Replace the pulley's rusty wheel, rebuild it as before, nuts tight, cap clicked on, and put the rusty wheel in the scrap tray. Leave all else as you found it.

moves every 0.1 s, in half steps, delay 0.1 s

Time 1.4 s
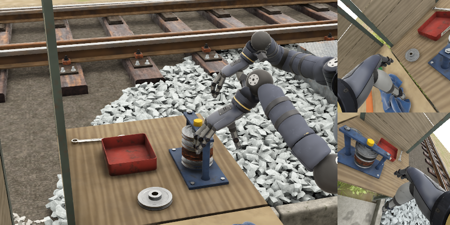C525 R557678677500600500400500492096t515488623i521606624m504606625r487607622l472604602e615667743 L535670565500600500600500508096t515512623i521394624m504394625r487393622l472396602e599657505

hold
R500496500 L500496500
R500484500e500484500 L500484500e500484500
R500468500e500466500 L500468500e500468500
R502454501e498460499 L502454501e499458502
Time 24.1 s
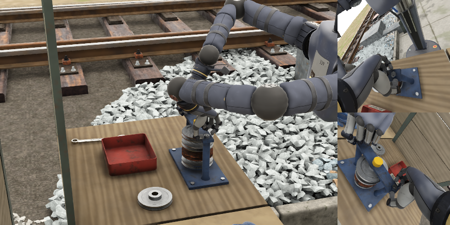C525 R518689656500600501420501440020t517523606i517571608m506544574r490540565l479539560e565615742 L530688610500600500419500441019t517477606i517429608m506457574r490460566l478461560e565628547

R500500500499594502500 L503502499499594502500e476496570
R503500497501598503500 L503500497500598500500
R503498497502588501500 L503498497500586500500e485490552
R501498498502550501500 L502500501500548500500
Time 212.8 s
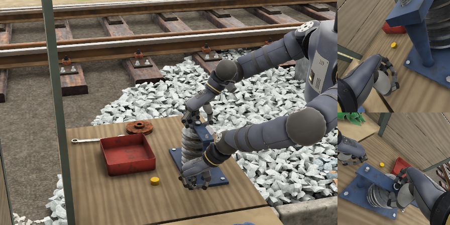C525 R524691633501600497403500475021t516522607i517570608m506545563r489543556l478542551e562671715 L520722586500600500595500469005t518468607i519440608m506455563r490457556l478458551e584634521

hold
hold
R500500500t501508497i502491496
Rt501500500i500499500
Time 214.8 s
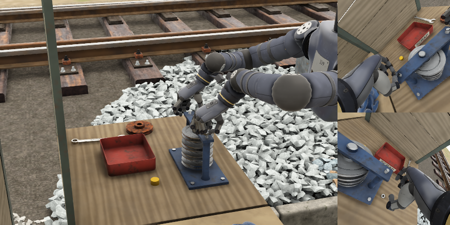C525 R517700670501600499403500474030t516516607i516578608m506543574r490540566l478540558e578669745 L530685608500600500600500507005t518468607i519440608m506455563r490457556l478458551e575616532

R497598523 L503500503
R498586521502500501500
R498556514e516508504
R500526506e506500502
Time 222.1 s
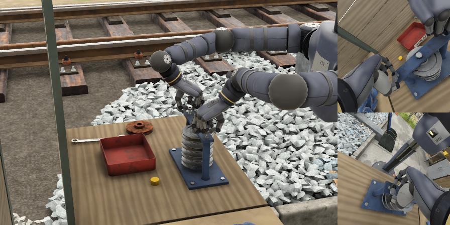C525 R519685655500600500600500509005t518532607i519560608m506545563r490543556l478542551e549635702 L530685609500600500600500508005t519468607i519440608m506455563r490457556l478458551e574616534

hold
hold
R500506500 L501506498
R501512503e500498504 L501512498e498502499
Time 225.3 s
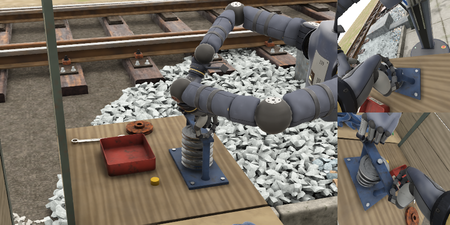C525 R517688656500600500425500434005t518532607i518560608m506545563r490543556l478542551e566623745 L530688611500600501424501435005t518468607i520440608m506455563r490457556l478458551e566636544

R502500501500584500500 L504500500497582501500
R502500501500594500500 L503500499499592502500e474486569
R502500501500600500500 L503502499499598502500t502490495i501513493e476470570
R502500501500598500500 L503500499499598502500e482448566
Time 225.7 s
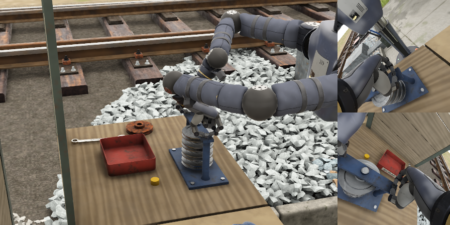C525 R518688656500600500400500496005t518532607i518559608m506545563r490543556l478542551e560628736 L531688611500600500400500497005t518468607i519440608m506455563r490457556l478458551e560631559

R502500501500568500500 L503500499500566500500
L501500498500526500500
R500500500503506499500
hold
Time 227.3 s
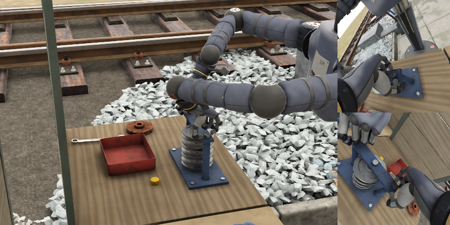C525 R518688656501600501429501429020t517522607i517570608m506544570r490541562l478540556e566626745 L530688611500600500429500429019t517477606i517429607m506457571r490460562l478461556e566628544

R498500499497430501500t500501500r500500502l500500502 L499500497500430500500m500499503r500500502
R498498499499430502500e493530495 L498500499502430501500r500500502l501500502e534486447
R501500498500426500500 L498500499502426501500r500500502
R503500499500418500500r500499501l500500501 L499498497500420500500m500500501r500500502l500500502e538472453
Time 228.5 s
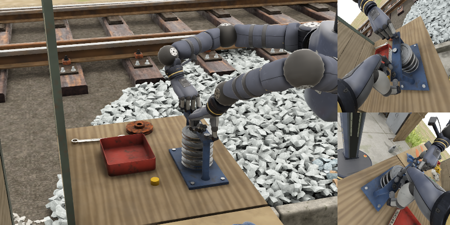C525 R518688655500600499564499424019t517523607i517570608m506544574r490540566l479540559e555637727 L530688610500600500564500423019t517477606i517429607m506456574r490460566l478461559e581601531

R501500496502440501500 L501502496500440500500e494560476
R501500498500426500500 L499500497500424500500e486578481
R501500498500416500500 L497498497499412502500
R502500501502406501500e484482422 L498498499499406502500
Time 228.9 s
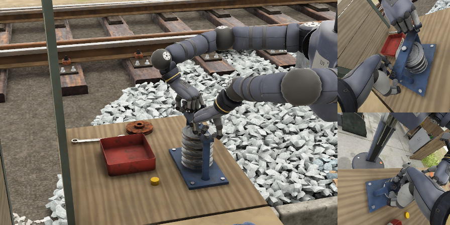C525 R518688655500600499596500471019t517523607i517570608m506544574r490540566l479540559e550636711 L530688609500600500596500471019t517477606i517429607m506456574r490460566l478461559e578613529

R503500503502402501500e486452428 L501498503500402500500
R503500503500402500500e491446436 L504500501500400500500
R502498501500402500500 L504500500498400499500
R502498501500402500500e499476471 L504502501498402499500e457500586
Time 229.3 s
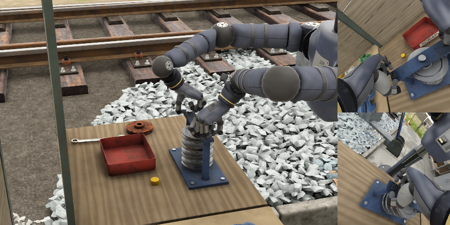C525 R519688655500600500594500535019t517523607i517570608m506544574r490540566l479540559e548629700 L530688609499600501594500535019t517477606i517429607m506456574r490460566l478461559e570613540

R501500503500428500500 L503502503498428499500
R501500503500468500500 L503500503498466499500
L502500501
hold
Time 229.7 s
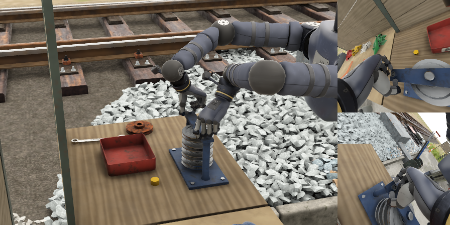C525 R519688656500600500571500571019t517523607i517570608m506544574r490540566l479540559e548626696 L531688609499600500570501571019t517477606i517429607m506456574r490460566l478461559e564614552

hold
hold
hold
R500500500 L501500503
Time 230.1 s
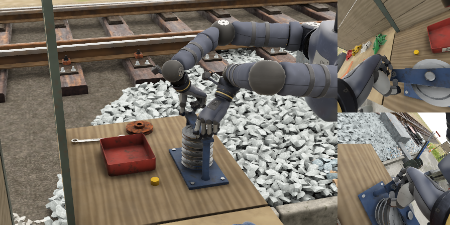C525 R519688656500600500571500570019t517523607i517570608m506544574r490540566l479540559e548626696 L531688609499600500571500571019t517477606i517429607m506456574r490460566l478461559e564614553

hold
L500500500
hold
hold
Rt501505500i501495500 Lt501495500i501505500
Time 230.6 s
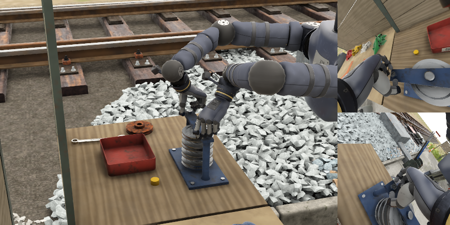C525 R519688655500600500571500570019t517523607i517570608m506544574r490540566l479540559e548626696 L531688609500600500571500571019t517477606i517429607m506456574r490460566l478461559e564614553

L501500498500502500500
Ri500495500
Rt500502500i500495500 Lt500498500i500505500
Ri501495500
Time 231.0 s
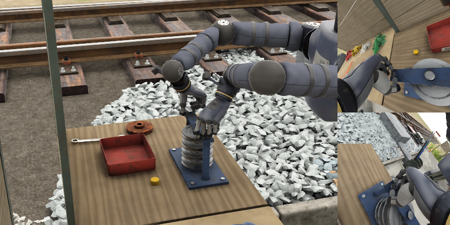C525 R519688655500600500571500570011t518528607i517564608m507544574r490540566l479540559e548626696 L531688609500600500571500570011t518472606i518435607m506456574r490460566l478461559e564614552

Rt500502500i501495500 Lt500498500i500505500
Rt500503500i501495500 Lt500497500i501505500
R500500500500502500500t500504500i500495500 Lt500497500i501505500
R500500500500510500500t500502500i500499500 L500500500500508500500t500497500i500499500
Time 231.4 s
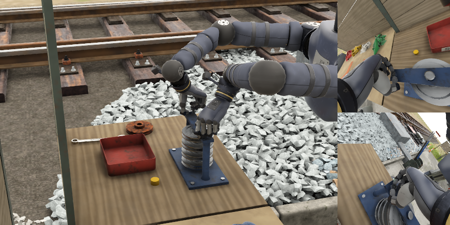C525 R519688655500600500571500570006t518530607i518560609m507544574r490540566l479540559e548626696 L531688609500600500571500570007t518470606i518440608m506456574r490460566l478461559e564614552

R500500500500522500500t500503498i500496497m500500499r500500499 L499500502500524500500t500499499i500502499
R501500498500552500500t501507495i502491494m500500497r500500497l500500497 L498500499500554500500t501495497i501507496m500500497r500500498l501500498e520488461
R499500497500582500500t501511494i502488493e501514520 L496500499500582500500t501491495i502512494r500500497
R498500499500596500500m500500497r500500497 L498498499500596500500t501490495m500500497l501500497
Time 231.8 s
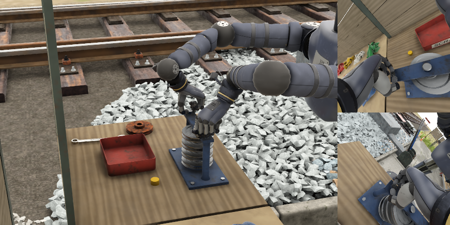C525 R519688655500600500589500546005t518532606i518559608m507544572r490540564l479540558e548627697 L531688609500600500589500546005t518469606i518440608m506456573r490460565l479461558e566613548

R498500499500598500500t501511494i503487493m500500497r500500497l501501498 L498498499500598500500t501488494i502512494m500500497r500500497
R498500499500598500500m500500497l501501498e510504566 L497500501502598501500m500500497r500500497l501500497e551502428
R497500501500596500500m500500497r500500497l500501498 L497500501502596501500m500500497r500500497
R499500504500584500500 L497500501502584501500m500500497r500500497l500500498e536486463
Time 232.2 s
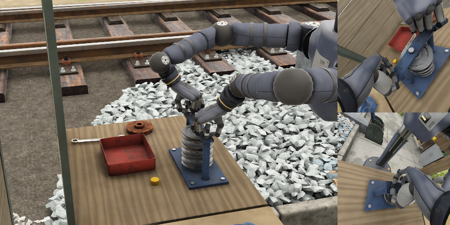C525 R518688655500600500597500474004t518532607i522559608m507544568r490540561l479541555e549630707 L530688609500600500597500475005t518468607i518440608m507456569r490460561l479461555e576612532

R499500504499570502500t501511494m500500497r500501497l500500498e520496568 L497500501500572500500t501489494m500500497r500500497l500500498e523470486
R501500503499564502500 L500500500500564500500
R501500503499558502500m500500497r500501498l500501498 L498500499500558500500m500500497r499499498l500499498
R501500503500554500500 L497500501502554501500e500498500
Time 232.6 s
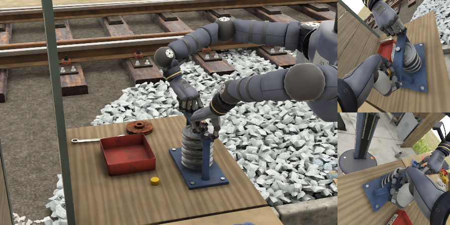C525 R518688655500600500566500425004t517532607i523559608m507544565r490541558l479541552e554630724 L530688610500600499566499425005t518468607i518440608m507456565r490460558l479461553e582608527

R501500503500552500500t502511494m500501498r499501498l500501498 L497498501502552501500
R501500503499552502500e524486548 L497498501500552500500m500499498r500499499l500499499e497524492
R501500503499558502500 L497498501500560500500e487562495
R503500503499566502500 L499498502500568500500
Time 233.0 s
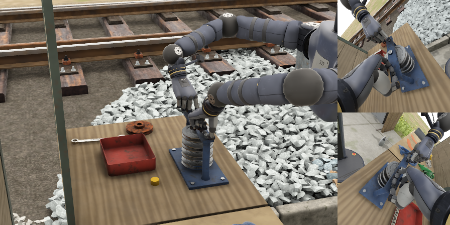C525 R517688655500600500529500404005t517532607i523559609m507545563r490542556l478542551e559627734 L530688610500600499530499405005t518468607i518441608m507455563r490459557l478459551e580615526

R503500503502570501500 L499500502503570499500r500498499l500499500
R503500503500572500500e527458535 L499500502501574498500e468542532
R504500501499574502500t503511494i498487492r500501500 L499498502500576500500
R504500501501568503500e516428502 L501498503500568500500
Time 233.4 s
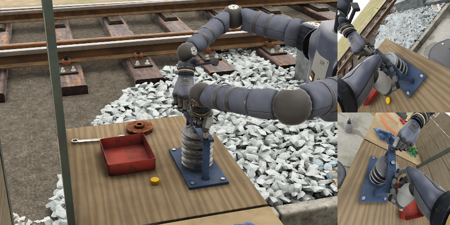C525 R517688656500600500482500402005t518532607i523559609m507545563r490542556l478542551e563622741 L530688610500600500482500402005t519468607i518440608m507455562r490457556l478458551e576624529

R504500501500558500500 L501498503501558498500e470514542
R504500500500552500500 L501498503501554498500
R504500500502550501500e502460484 L501498503500554500500
R504500500502552501500e500500500 L501498503500556500500e475502550
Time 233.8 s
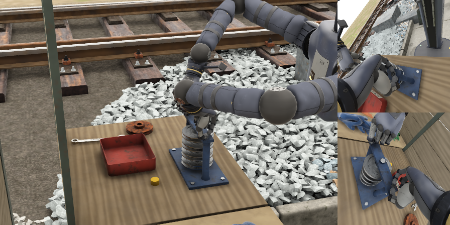C525 R517688656500600500437500422005t518532607i522559609m507545563r490543556l478542551e566606739 L530688610499600500438500422005t519468607i518441608m507455562r490457556l478458551e568628540

R504500500502558501500e494536509 L501498503498558499500
R504500500502562501500e488556508 L501498503498562499500
R504500500502572501500t504511494e480554492 L502500501498574499500
R503500499502586501500 L502500501500588500500
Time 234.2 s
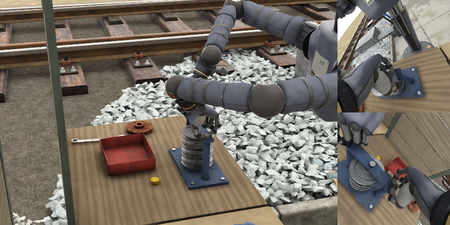C525 R517688656501600500411500454005t518532607i522559609m507545563r490543556l478542551e565613741 L531688610499600500412500453005t519468607i518440608m507455562r490457556l478458551e564628548

R503498499502596501500 L502498501498596499500e477498573
R503498497502596501500 L502500501498596499500
R503498497501568503500e470498441 L502498501498570499500e490490541
R501498496502528501500 L502498501498530499500
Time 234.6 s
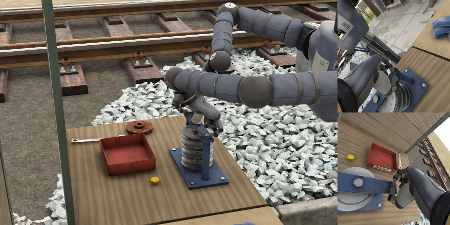C525 R518688657500600499402500520005t519532607i522559609m507545563r490543556l478542551e558618730 L531688610500600501402500519005t519468607i518440608m507455562r490457556l478458551e559628562

R499498497502506501500
hold
hold
R499498497502496501500 L500498500500498500500t499490495i502511494
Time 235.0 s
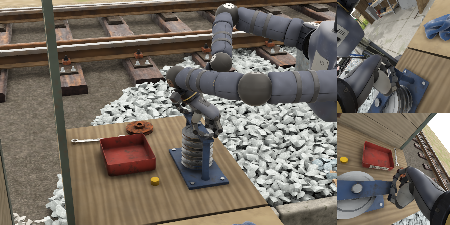C525 R518688657500600499404500527005t519532607i522559609m507545563r490543556l478542551e556617727 L531688610500600500403500526005t519468607i518440608m507455562r490457556l478458551e559627564

R499498497502494501500t501505498i499494497 L500498500500496500500t499495498i501505498
R499498497502490501500t500499500i500501500 L499498502500492500500t500501500i500499500
R499498497502480501500t500498500i500502500 L499500502500482500500t501502500i500498500
R499498497501448498500t501497500i501503500 L499500502500450500500t501504500i500497499
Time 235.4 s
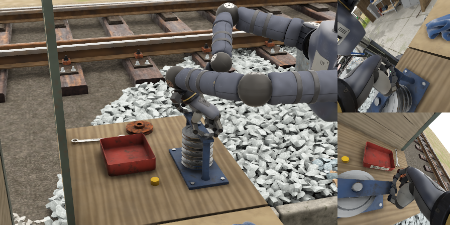C525 R518688657499600500402500520007t519531607i522560609m507545563r490543556l478542551e557617729 L531688611500600501402500519007t519469607i518439609m507455562r490457556l478458551e559627563

R499500497501416498500t500496500i501504500e534498561 L498500499498418499500t500505501i499496500e512504453
R498500499502404501500t499491501i499510500m500499504r500498502l500499501 L498500499498406499500t499508500i499490500m500501504r500501502l500501501
R500498500499404502500t498494500i498509499m500498507r500498506l501498505e536494551 L498498499500408500500t498505500i499492500m500502507r500502506l500500503e525502432
R501500498499416502500t498497499i496506499m500498507r500500505l500498504e526486532 L501500498503418499500t498503499m500501509r500501504l500501504
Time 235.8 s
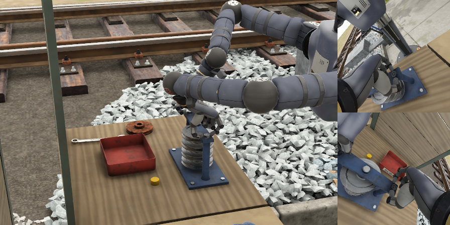C525 R518689656501600500410501455018t519523608i522569609m507544567r490541558l478541552e564617741 L530688611500600499411499455018t518477607i517430608m507457566r490458558l478459552e563628551

R501498498499430502500i496501499m500500506r500500503l501499506 L499500497502430501500r500503504l501503504
R500500500500436500500m500501504r500500502 L499500497500438500500m500499505r500502504l501502505
R498498499500438500500i498500500m500501503r500500502l501499504e504500506 L498500499500440500500e528492451
R498498499499438502500i499500500r500500502l500500502e498534506 L498500499502440501500
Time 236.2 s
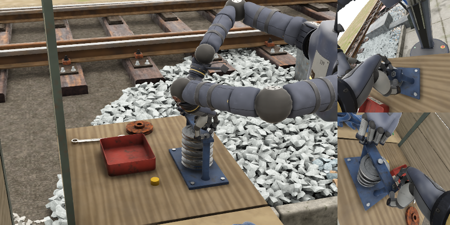C525 R517688656500600501443500418019t517523606i518571608m507544573r490541563l479539558e566615743 L530688610500600500443499418019t517477606i517429608m507456573r490461564l479461558e569628539

R501500498500438500500r500500502 L500498500502438501500r500500502l500500501
R502502501500432500500r500500502l500500501 L501498498500434500500l500500501
R501500498500424500500 L499500497500426500500r500499501e534474458
R501500496500420500500m500500501r500499501 L499500497500422500500r500499501
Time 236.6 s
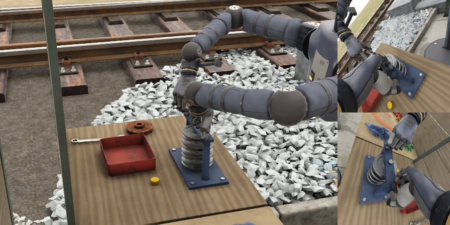C525 R517688656500600501483500401019t517523606i517571608m507544574r490541565l478539560e565624743 L530688610500600499484499401020t517477606i517429608m507456574r490461565l478461559e574626532

R501500496498422499500r500499501 L499498497502424501500e529452475
R503500499500426500500 L501500498502428501500
R503500499500432500500 L500500500500432500500e513418512
R501500498500442500500 L500498500501442498500
